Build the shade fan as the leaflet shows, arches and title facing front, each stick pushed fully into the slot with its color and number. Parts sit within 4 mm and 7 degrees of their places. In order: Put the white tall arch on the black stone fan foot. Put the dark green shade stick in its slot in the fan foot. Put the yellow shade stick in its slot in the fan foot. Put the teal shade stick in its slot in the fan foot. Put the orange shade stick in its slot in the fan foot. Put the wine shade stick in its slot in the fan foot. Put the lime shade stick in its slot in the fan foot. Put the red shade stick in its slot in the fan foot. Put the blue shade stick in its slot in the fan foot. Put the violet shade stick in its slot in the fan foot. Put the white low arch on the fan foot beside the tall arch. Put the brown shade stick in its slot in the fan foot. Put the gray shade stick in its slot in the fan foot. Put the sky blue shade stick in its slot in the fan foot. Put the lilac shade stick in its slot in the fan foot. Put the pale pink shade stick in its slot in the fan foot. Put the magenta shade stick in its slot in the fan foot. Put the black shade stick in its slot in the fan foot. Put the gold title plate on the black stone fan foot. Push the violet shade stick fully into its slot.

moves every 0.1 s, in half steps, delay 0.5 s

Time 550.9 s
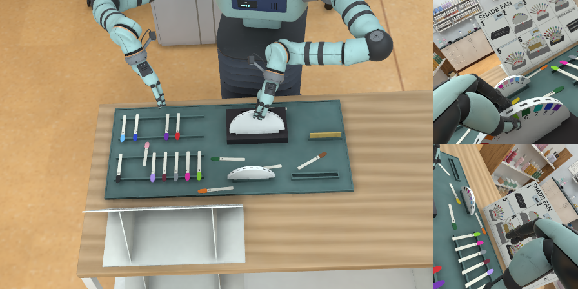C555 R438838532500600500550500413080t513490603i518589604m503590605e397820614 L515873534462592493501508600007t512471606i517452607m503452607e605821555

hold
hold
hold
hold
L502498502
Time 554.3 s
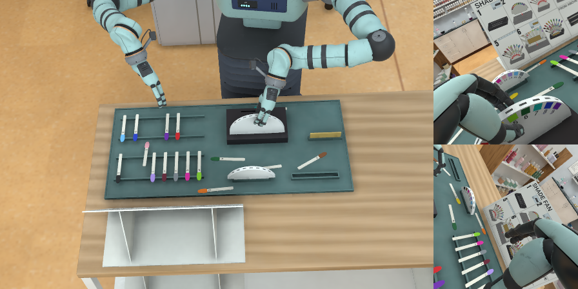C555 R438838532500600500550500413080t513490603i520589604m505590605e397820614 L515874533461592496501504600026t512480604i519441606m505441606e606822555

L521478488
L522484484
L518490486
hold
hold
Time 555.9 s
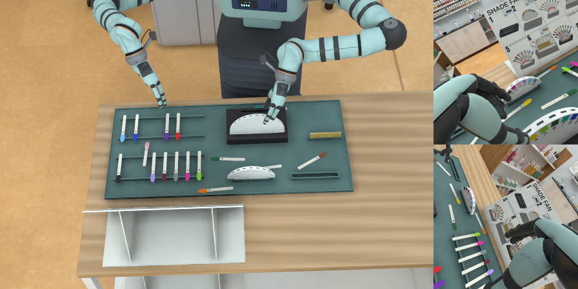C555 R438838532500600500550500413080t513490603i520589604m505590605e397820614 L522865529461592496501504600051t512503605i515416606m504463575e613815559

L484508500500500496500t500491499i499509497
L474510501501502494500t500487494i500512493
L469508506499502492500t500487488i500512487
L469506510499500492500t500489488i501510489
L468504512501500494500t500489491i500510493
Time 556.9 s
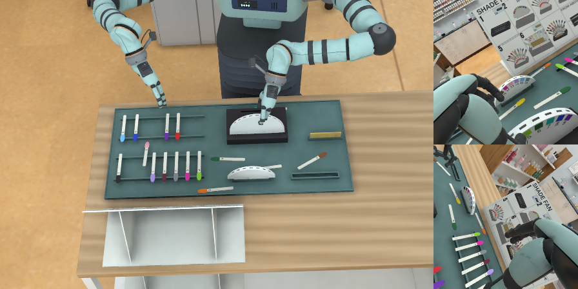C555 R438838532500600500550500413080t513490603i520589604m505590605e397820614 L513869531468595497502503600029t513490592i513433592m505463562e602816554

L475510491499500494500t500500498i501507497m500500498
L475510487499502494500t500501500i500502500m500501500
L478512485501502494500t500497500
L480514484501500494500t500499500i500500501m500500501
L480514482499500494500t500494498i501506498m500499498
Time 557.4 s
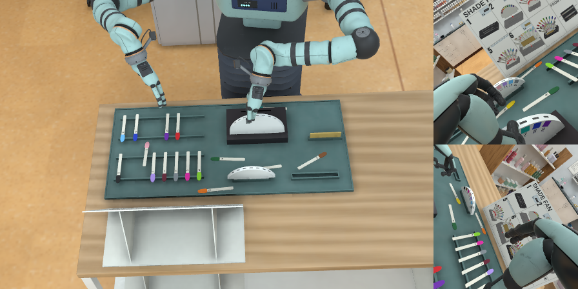C555 R438838532500600500550500413080t513490603i520589604m505590605e397820614 L505871531475597498503503600013t514478591i514442592m505463562e590816552

L480514482499500494500t500499500i500501500m500499500
L482514482499500494500i499498501m500500501
L484516482499502494500t500501501i499496501
L486518480499502494500
L486518480501500494500
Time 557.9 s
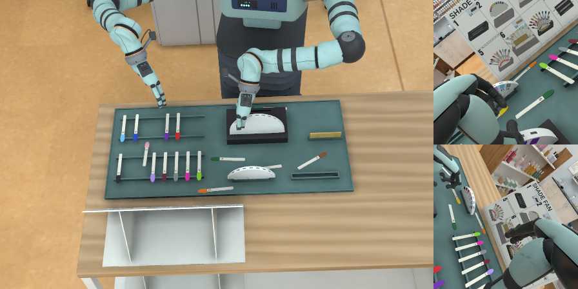C555 R438838532500600500550500413080t513490603i520589604m505590605e397820614 L497875525482598499504502600010t514478590i515446591m505464562e580819551

L486518482501500494500
L488518482499502494500
L490520483499502494500
L490522483499500494500
L492522485499500494500
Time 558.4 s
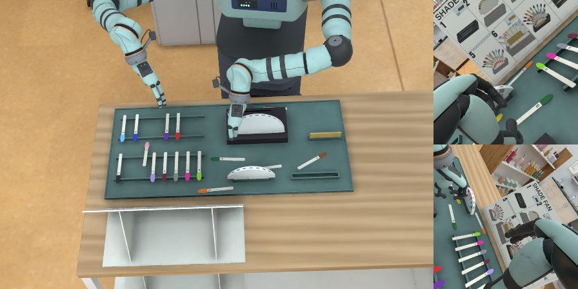C555 R438838532500600500550500413080t513490603i520589604m505590605e397819614 L492881520489599499505501600010t514477591i514444591m505464563e572822551

L493524487499500494500
L495526489499500494500
L497528494499502494500
L500528498e483514504
L502520502500500500500
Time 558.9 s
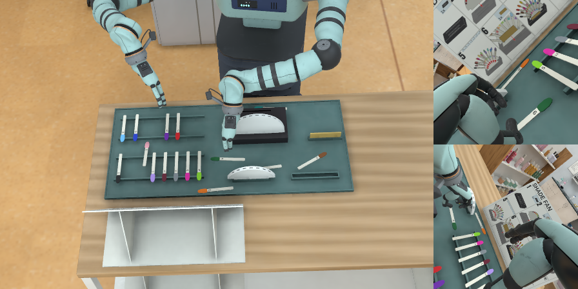C555 R438838532500600500550500413080t513490603i520589604m505590605e397819614 L489887515495600499505501600010t514477591i514444591m505464563e565827553

L502506502
L502498502
hold
hold
hold
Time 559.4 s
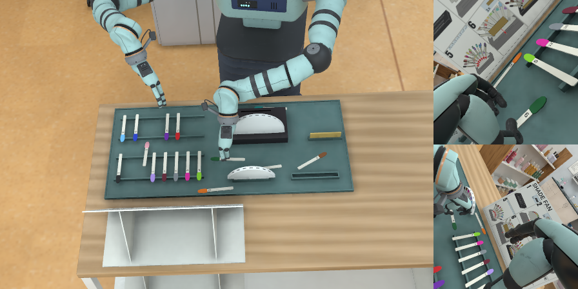C555 R438838532500600500550500413080t513490603i520589604m505590605e397820614 L488896512500600499506501600010t514477591i514444591m505464563e560831554

hold
L504496500
hold
L504496502
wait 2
L506512501
L510526499500502500500
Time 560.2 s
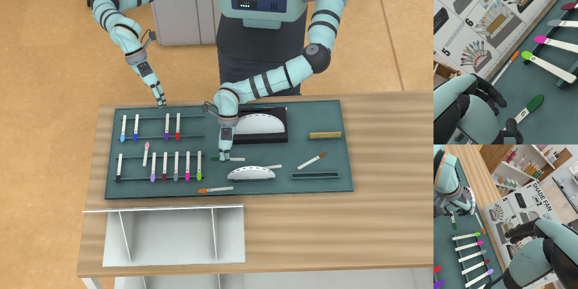C555 R438838532500600500550500413080t513490603i520589604m505590605e397820614 L488896512500600499506501600010t514477591i514444591m505464563e560831554

L508526501
L504518502
L504508502
L504500502
hold
hold
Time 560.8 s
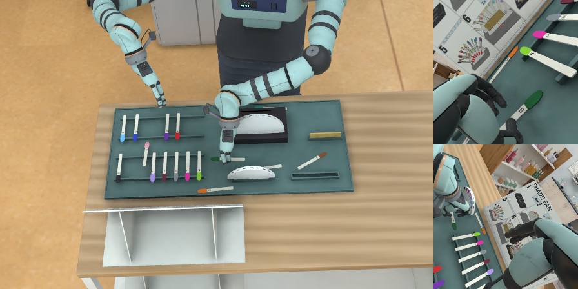C555 R438838532500600500550500413080t513490603i520589604m505590605e397820614 L489901512500600500507500600010t514477591i514444591m505464563e560834554

Lt500497500i500502500
L502498500t500495500i500504500
hold
Li500504500
Li500504500
Li500504500
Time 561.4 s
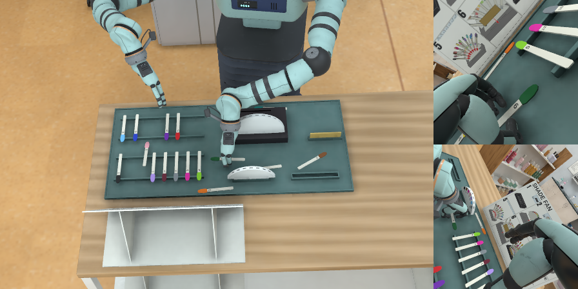C555 R438838532500600500550500413080t513490603i520589604m505590605e397820614 L489902512500600500507500600010t514476590i514444591m505464563e560835554

Li500504500
Lt500498500i500504500
Lt500497500i500504500
Li500504500
Lt501501500i500501500
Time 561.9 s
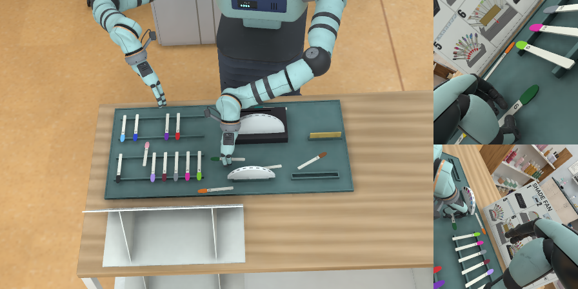C555 R438838532500600500550500413080t513490603i520589604m505590605e397820614 L489902512500600500507500600003t514472590i515449591m505464562e560835554

Lt501499499i501502499m500500499
Lt501498498m500500497
Lt500497499i500503499
Lm500500497
Lm500500497
hold
Lm500500498
hold
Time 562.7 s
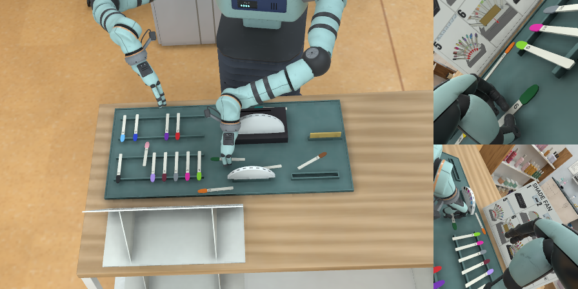C555 R438838532500600500550500413080t513490603i520589604m505590605e397820614 L489902512500600500507500600000t515471590i516452591m505464560e560835554

hold
L502490500
L504482500
L504478500
L502478500
L502478500502500502500
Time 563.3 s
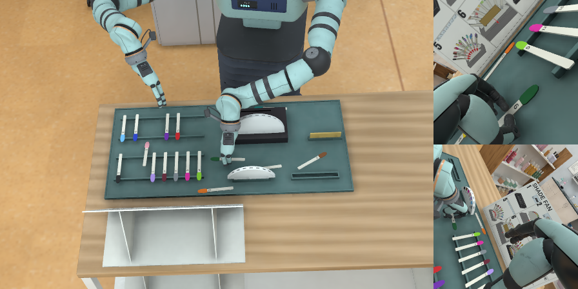C555 R438838532500600500550500413080t513490603i520589604m505590605e397820614 L489902512500600500507500600000t514471590i515452591m505464557e560835554

L504474500504500504500
L504464500509502509500
L502450500516506518500
L500432502523508525500
L497418508529510530500
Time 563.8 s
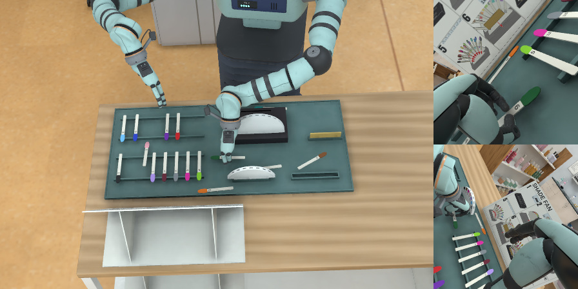C555 R438838532500600500550500413080t513490603i520589604m505590605e397820614 L489898511500600500507500600000t514471591i515452592m505464557e561832554

L495408511533510532500
L492402513536510532500
L490400517538512533500
L491400521541514531500
L497400526541516527500
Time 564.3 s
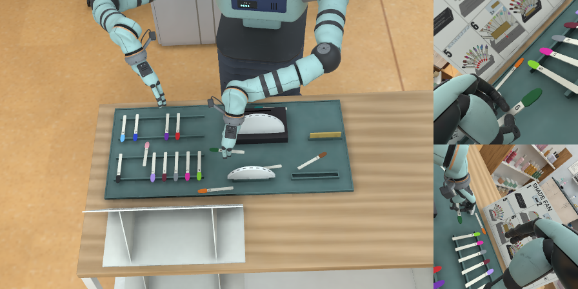C555 R438838532500600500550500413080t513490603i520589604m505590605e397820614 L488882512482597518514485598000t514471591i515452592m505464557e571827552

L503400529541516525500
L509408527538516523500
L513422524532518520500
L510440519526516515500
L505456513519510508500
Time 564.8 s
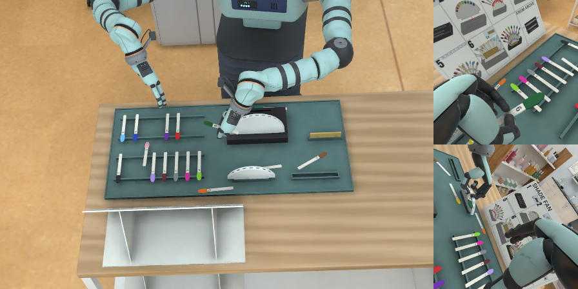C555 R438838532500600500550500413080t513490603i520589604m505590605e397820614 L485858517462578549531461586000t514471591i515452592m505464557e575822551

L501476508510506503500
L502490504
hold
hold
R518490504494502499500t500502501i500495501m500497500
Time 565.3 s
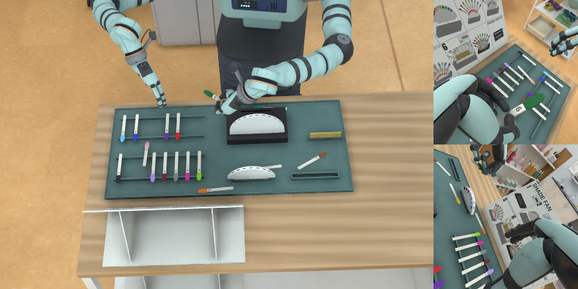C555 R438838532500600500550500413080t513490603i520589604m505590605e397820614 L486836524459552575551445566000t514471591i515452592m505464557e573819551

R534484504486506498500t500508501i500489501m500492500
R540482505484506498500t500512501i500486501m500488500
R540480505482506498500t500512501i500488500m500488500
R540480503482506498500i500489500m500488500
R540482503482506498500t500506499i500489500m500488500
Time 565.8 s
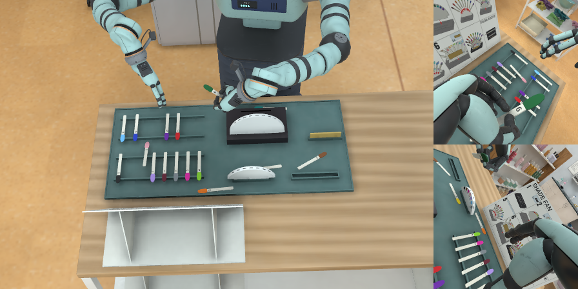C555 R439838532500600498549498413080t513490603i520588605m505589605e397820614 L486834524460550577552444564000t514471591i515452592m505464557e573818551

R540482503482506498500t500503498i500489500m500488500
R540482503482506498500t500507499i500488500m500488500
R540482503482506498500t500510500i500489500m500488500
R540482505482506498500t500511500i500494500m500489500
R542482505482506498500t500511500i500496500m500495500
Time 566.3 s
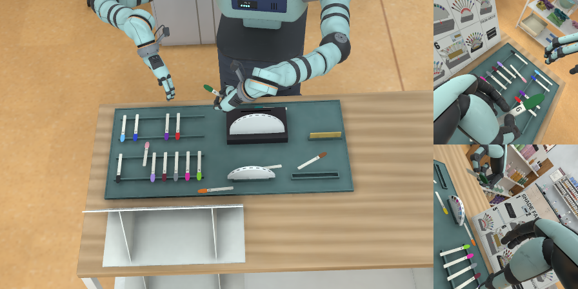C555 R449834532501599483544484412055t513504606i520570606m505573605e396820615 L486834524460550577552444564000t514471591i515452592m505464557e573818551

R542482503482506498500t500511500m500496500
R540482503482506498500t500503499i500496499m500497499
R540482503482506500500t501514496i499491497m500491497
R540482503484506500500t500503500i500499500m501500500
R540482505484506498500t500508498i500498499m500497499
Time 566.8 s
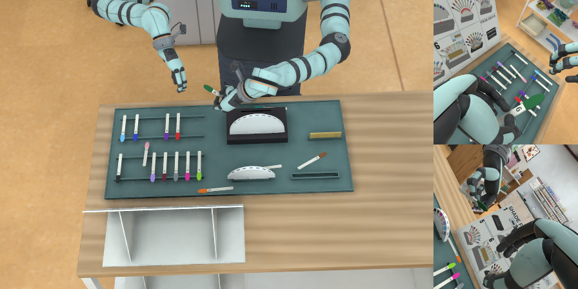C555 R459829532501594466538468413028t513515605i520556606m505556605e398820612 L486834524460550577552444564000t514471591i515452592m505464557e572818551

R540482505482506498500t499496502i501505502m500504502
R540484503482506498500t499498501i500503501
R538484502482506498500m500503501
R534484504484504498500i500501500
R522488503
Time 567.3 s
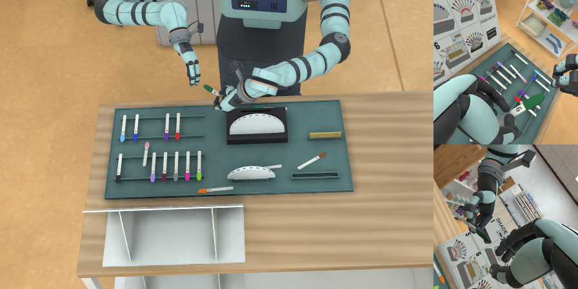C555 R471825531500587450532453418011t513527603i520550605m506551604e401821606 L486834524460550577552444564000t514471591i515452592m505464557e572818551

R508496503498502500500
R502498502
hold
hold
hold
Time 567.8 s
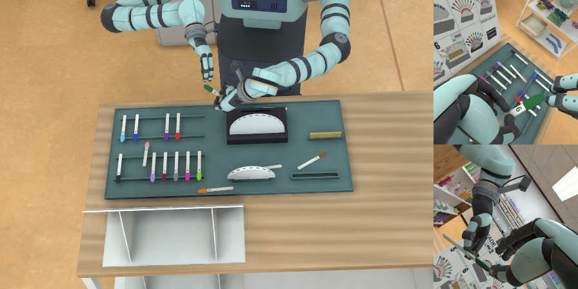C555 R479821531499579439527441424016t512525604i520553605m505553605e407823599 L486834524460550577552444564000t514471591i515452592m505464557e572818551

hold
hold
R504498502
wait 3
R502504504494502499500
R501510506486506496500
R501512508483510494500
R501514506483510494500
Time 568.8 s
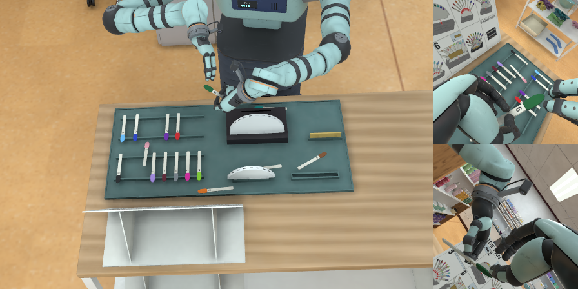C555 R480821531498579438527441424016t512525604i520554605m506553605e407824598 L486834524460550577552444564000t514471591i515452592m505464557e573818551

R502514500484508496500
R501514492488506497500
R502516486494504499500
R502518482
R501510488
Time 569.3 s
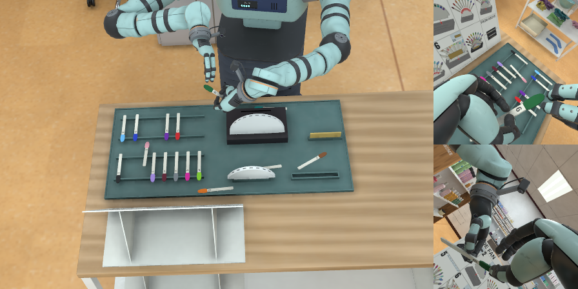C555 R480825532497570429519430431016t512525604i520554605m506553605e407830598 L486834524460550577552444564000t514471591i515452592m505464557e573818551

hold
hold
hold
hold
Rt500501500i499499500m499498500
